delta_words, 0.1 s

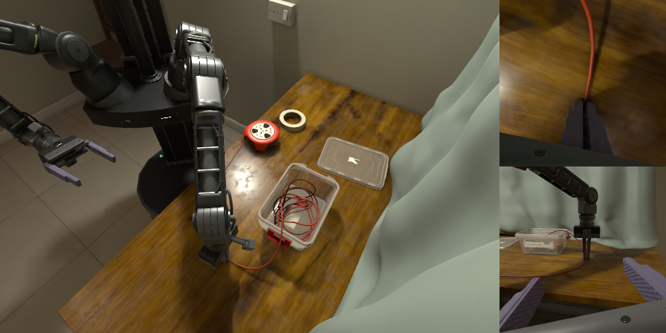R -461 585 422, 89 12 -44, -41 -23 -88, 110. L -78 730 211, 0 100 1, -49 0 -87, 4. Camera 742, 0 80 59, 100 0 0

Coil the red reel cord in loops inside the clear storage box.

R right 0 L right 4 up 22 away 6 tipnear 1 ccw 2 close 4
